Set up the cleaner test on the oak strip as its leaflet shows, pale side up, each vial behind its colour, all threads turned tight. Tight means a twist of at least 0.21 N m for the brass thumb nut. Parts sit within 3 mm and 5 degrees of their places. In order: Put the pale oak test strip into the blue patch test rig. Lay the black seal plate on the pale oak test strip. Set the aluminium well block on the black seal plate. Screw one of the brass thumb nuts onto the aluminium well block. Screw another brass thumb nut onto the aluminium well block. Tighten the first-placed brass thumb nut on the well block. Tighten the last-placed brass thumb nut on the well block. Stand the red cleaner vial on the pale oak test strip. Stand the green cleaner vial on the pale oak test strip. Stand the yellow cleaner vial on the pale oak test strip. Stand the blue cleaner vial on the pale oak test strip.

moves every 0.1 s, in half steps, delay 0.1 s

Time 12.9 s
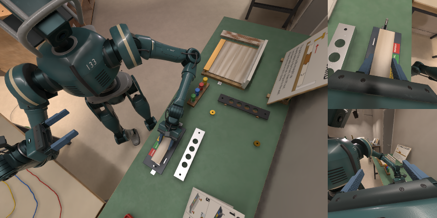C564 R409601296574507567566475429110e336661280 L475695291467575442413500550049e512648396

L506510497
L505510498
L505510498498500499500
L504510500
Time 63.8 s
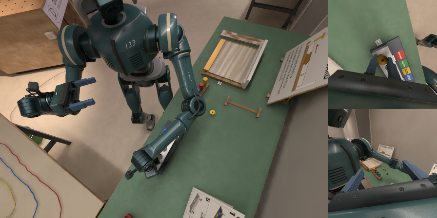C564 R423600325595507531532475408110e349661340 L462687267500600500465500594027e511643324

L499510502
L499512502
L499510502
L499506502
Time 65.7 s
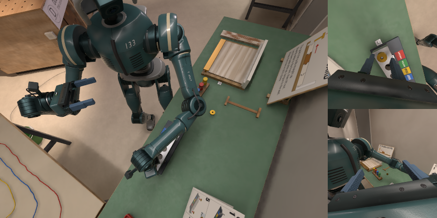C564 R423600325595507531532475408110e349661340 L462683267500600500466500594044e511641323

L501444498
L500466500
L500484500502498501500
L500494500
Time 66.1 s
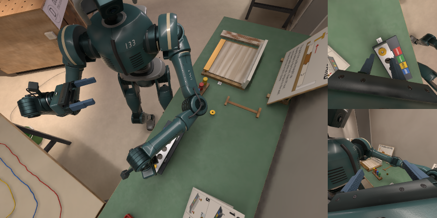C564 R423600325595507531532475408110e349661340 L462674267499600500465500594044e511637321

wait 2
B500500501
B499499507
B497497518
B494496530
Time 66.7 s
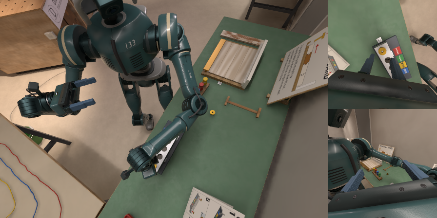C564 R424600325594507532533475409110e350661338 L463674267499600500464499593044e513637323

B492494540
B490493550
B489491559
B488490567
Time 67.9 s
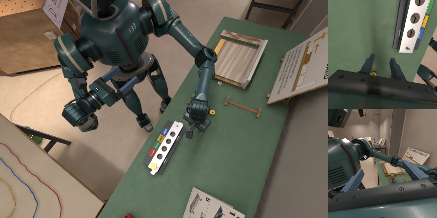C564 R454600344561507579577475442110e386661314 L518674317499600500419499558044e528638393

B489491563
B490492555
B492493546
B493495536
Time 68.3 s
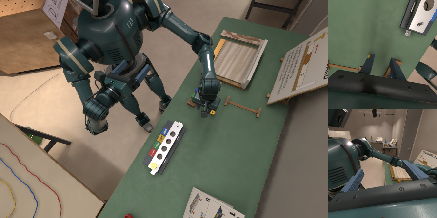C564 R460600352547507588586475456110e398661311 L528674338499600499410499543044e525638413

B495496525
B498498513
hold
hold
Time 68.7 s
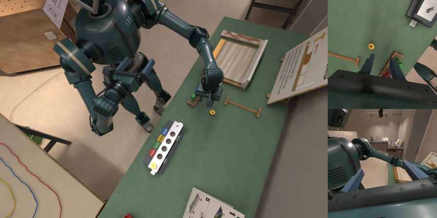C564 R462600356541507591589475462110e401661311 L531674345499600499407500537044e524638418

hold
hold
L504506500500490500506
L512516500500476500500
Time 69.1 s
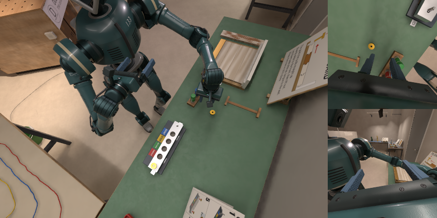C564 R462600355541507591589475462110e401661311 L531674345499600500407500537044e524638418

L520530497500458500500
L528538495500444500500
L532544495501436498500
L532546495501432498500
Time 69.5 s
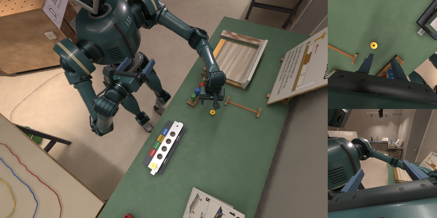C564 R462600355541507591589475462110e401661311 L536681344499600500400499504050e522640417

L531546497499432497500
L530542496499438497500
L524532498500450500500
L514520499500468500500
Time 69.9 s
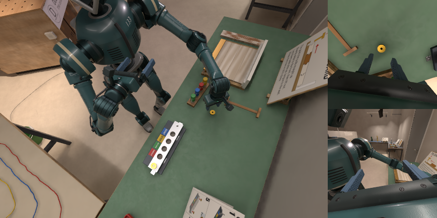C564 R462600356541507591589475462110e401661311 L542690344500600500409500458050e520642415

L507510499498484499500
hold
hold
hold
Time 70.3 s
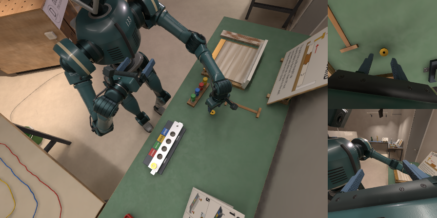C564 R462600355541507591589475462110e401661311 L543692343500600500414500448050e519643415

L499510497
L498520495
L497530494502500501500
L497536494
L498538496
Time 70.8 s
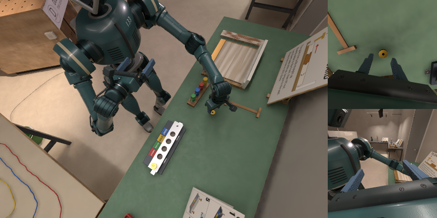C564 R462600355541507591589475462110e401661311 L543697342499600500414500448050e518644413

L498536499
L500528500
L502520501501502498500
L500510500
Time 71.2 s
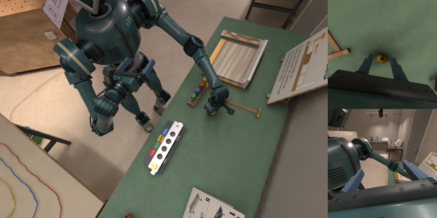C564 R462600355541507591589475462110e401661311 L543703342499600500414500448050e516645412

L500504500500500500500
hold
hold
hold
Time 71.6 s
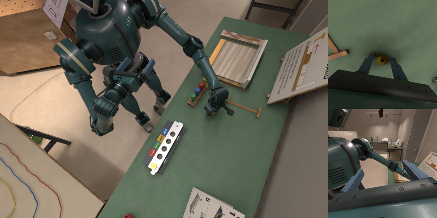C564 R462600355541507591589475462110e401661311 L543704342500600501414500449050e516645412

hold
L500498500500500500466
hold
L500500500
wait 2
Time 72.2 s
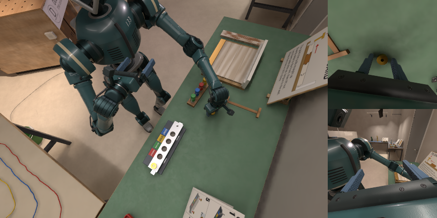C564 R462600355541507591589475462110e401661311 L543704342500600501414500449050e516645412

hold
hold
hold
hold
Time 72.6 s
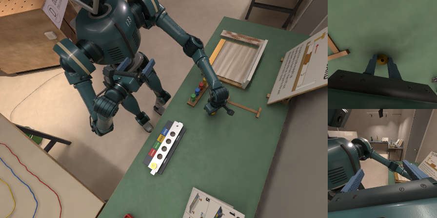C564 R462600355541507591589475462110e401661311 L543704342500600501414500449029e516645412

hold
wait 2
R500510488496500502460 L500488500
R500524475490500506460 L498472499
R500544456480500511460 L493450496500494500500e505494503
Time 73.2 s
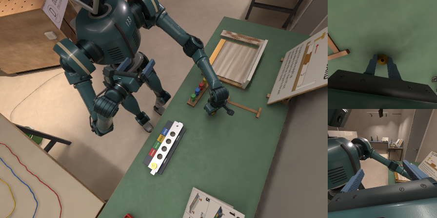C564 R462602354541509591589475462101e400660310 L543703342500600501414500449029e517645412

R501560441472500514460 L482438492500486500500
R502570428468500516460 L461438480500474500500
R501572425467500518463e467462465 L441446471500462500500
R501574422466500520500e458452460 L421458462500450500500
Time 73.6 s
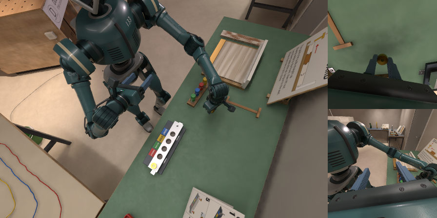C564 R463615341539531587592478467065e394655304 L537691339500600500422500437029e516643411

R500572424466500520500e453442457 L413472460500442500500
R501572422464500519500e451432456 L406478456500438500500e469498462
R501572422465500517500e459432463 L406480456500438500500e468494463
R503574419465502517500e472440473 L402478454498436499500e470486460
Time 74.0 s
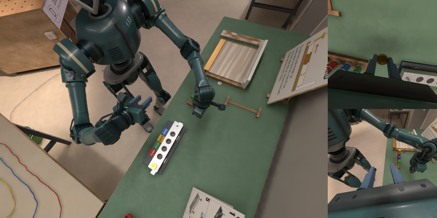C564 R463630325532557576595483473042e385641295 L518684331500600501454501411029e510643403

R500572419465502517500e485454482 L406482456497438501500e465488460
R501572418463502516500e495460485 L407480457499440502500e465482457
R500572419463500516500e500466488 L416484462500444500500e465478460
R500572419463500516500 L436486471500456500500e476476470
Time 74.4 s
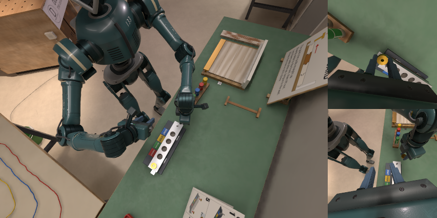C564 R463646307524578558596488476042e383633292 L499681322500600500497500400029e502640394

R500570419463502516500 L460490482499472502500e483486481
R502570420463502516500 L480496491499486502500e490494490
R501570418463500516500
R501568418463500516500
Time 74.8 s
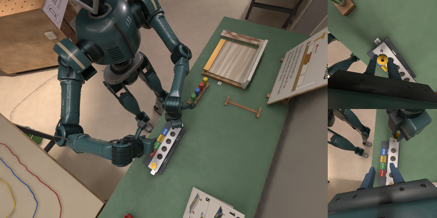C564 R463661290514592536597494478042e386631292 L491679318500600500515500401029e500638391

R502566420464502514500
R501564422464502514500
R500560427467500513500
R502546444474500509500
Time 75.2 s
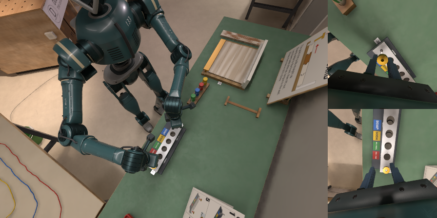C564 R463675273503599511598499479042e391631292 L491679318500600500515500401029e500638392

R505532464481500505500
R503514483
hold
R500500500
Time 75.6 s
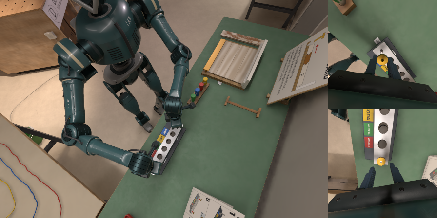C564 R463680266500600500598500479042e393631292 L491679318500600500515500401029e500638392

hold
R502502501
R501506503 L502502501
R500510504 L502504501
R498512503 L502508501
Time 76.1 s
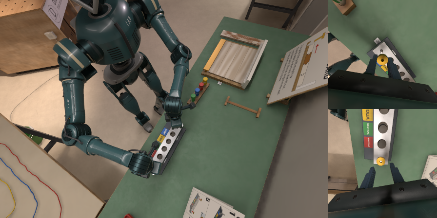C564 R463681266500600500598500479042e392632292 L491679318500600500515500401029e500638392

R499510502 L501506503
R499510502 L501506503
R500512504 L502504501
R500512504497500501500 L502504501
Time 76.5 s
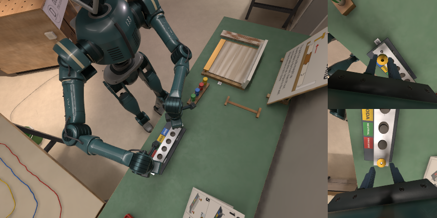C564 R463683267500600500598500479042e392633293 L491681318500600500515500401029e500639392

R499512502 L500504500
R499510502 L499504502
R499510502 L499504502
R499512502 L502506501
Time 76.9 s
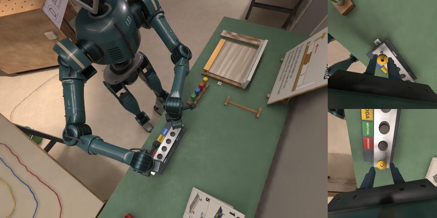C564 R463686267500600499598500479042e392634293 L491682319500600500515500401029e500639392

R499512502 L502506501
R500512500 L502508501
R500512500 L500506500
R500512500 L500506500
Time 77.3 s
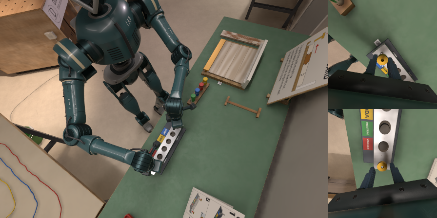C564 R462688267500600499598500479042e392635293 L492683319500600500515500401029e500640393

R500510500 L500508500
R500510500 L499510502
R502512501 L500510500
R500510500 L500510500
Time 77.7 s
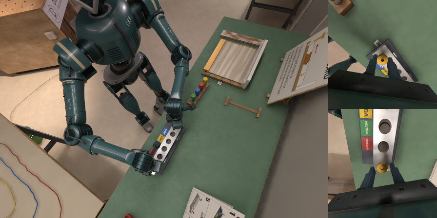C564 R462691267500600499598500479042e392635294 L492685319500600500515500401029e500641393

L500512500
L500512500
L500512500
L500512500
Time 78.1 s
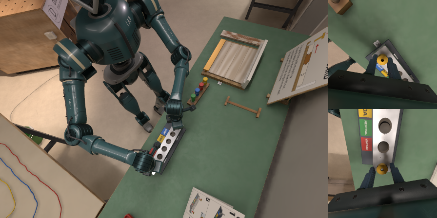C564 R462692267500600499598500479042e392636294 L492687319500600500515500401029e500642393

L500512500
L500508500
hold
L500500500
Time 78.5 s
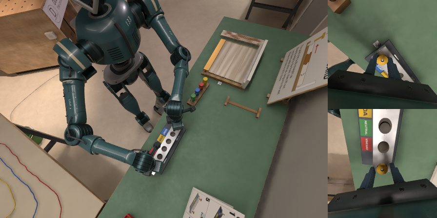C564 R462692267500600499598500479042e392636294 L492689319500600500515500401029e499642393

hold
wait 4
R500500500500506500479 L500500500500506500500
R500500500500518500500 L500500500500518500500
R500500500500550500500 L500500500500552500500
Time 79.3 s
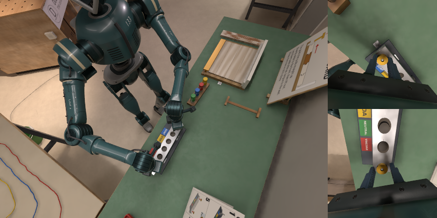C564 R462692267500600499596500474032e392636294 L492689319500600500510500400029e499642393

R500500500500582500500 L500500500500588500500
R502500501500598500500 L500500500500604500500
R502502501500600500500 L500500500500606500500
R502502501500602500493 L500500500500608500500
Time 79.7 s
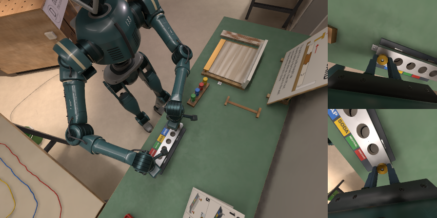C564 R462692267500600500561500421027e392637294 L492689319500600500444500417029e502639393

R502502501500604500504 L501500498500608500500
R502502501500602500500 L501500498500606500500
R503502499500602500500 L499500497500606500500e503492499
R503502499500602500500e505518507 L499500497500608500500
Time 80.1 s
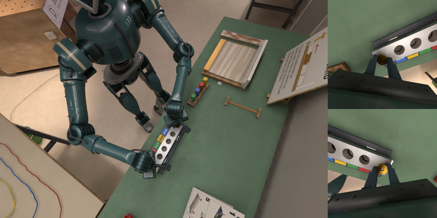C564 R462692267500600500490500400027e392639295 L492689319500600500402500481029e503636393

R503502499500602500500 L498500499500606500500
R503502499500602500500 L498500499500608500500
R501502498500602500500 L498500499500608500500
R501502498500602500500 L498500499499608502500
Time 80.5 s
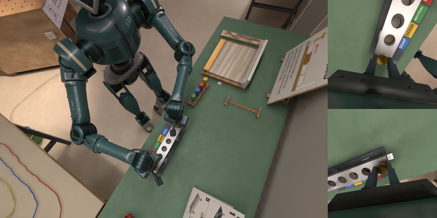C564 R462692268501600500426500433027e392642296 L492689319500600500417500555029e504634393

R501502498500602500500 L498500499499606502500
R501502498500600500500 L498500499500606500500
R501502498500602500500e507518511 L498500499500608500500
R499502497500602500500 L498500499500608500500e500498500
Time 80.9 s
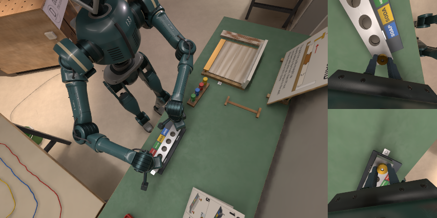C564 R463692268501600499400501501027e393645298 L492689319500600500480500598029e505631393

R499502497500600500500 L497500501500606500500
R499502497499602502500 L497502501500606500500
R499502497499604502500 L497502501500608500500
R499502497500602500500 L497502501502606501500
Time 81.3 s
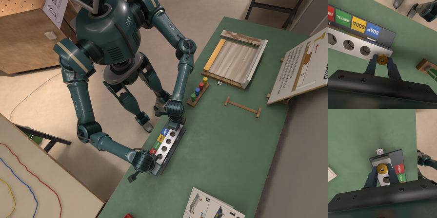C564 R463691267501600499427502568027e395649300 L492689319500600500554500584029e506630393

R498502499500602500500 L497502501502608501500
R498502499500602500500e506506506 L499502502502608501500
R498502499502594501500 L499502502500600500500
R498502499502560501500 L499502502500564500500
